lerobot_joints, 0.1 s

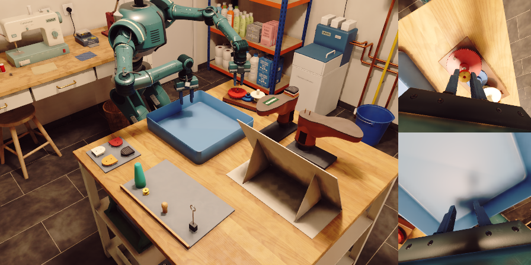R joints 55 64 -62 123 -104 95 107, 369 -267 109, 0 0 -100, -79 -61 0, 41. L joints 94 -3 -116 47 -68 74 -21, 574 -4 107, 0 0 -100, 92 38 0, 25. Torso joints 398. Base. Camera 866 -1619 985, -24 76 -60, 95 30 0
{"right_j1.pos": 55.5, "right_j2.pos": 64.1, "right_j3.pos": -61.5, "right_j4.pos": 123.2, "right_j5.pos": -104.0, "right_j6.pos": 95.1, "right_j7.pos": 107.0, "right_grip.pos": 37, "left_j1.pos": 94.5, "left_j2.pos": -3.5, "left_j3.pos": -116.2, "left_j4.pos": 46.7, "left_j5.pos": -68.1, "left_j6.pos": 74.2, "left_j7.pos": -21.3, "left_grip.pos": 23, "t1.pos": 398.1, "forward.pos": 0.0, "left.pos": 0.0, "turn_left.pos": 0.0}

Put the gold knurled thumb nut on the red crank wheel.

{"right_j1.pos": 55.5, "right_j2.pos": 64.1, "right_j3.pos": -61.5, "right_j4.pos": 123.3, "right_j5.pos": -104.0, "right_j6.pos": 95.1, "right_j7.pos": 107.0, "right_grip.pos": 37, "left_j1.pos": 92.8, "left_j2.pos": -4.5, "left_j3.pos": -116.5, "left_j4.pos": 44.6, "left_j5.pos": -68.3, "left_j6.pos": 74.1, "left_j7.pos": -22.1, "left_grip.pos": 0, "t1.pos": 398.1, "forward.pos": -0.1, "left.pos": 0.1, "turn_left.pos": 0.0}
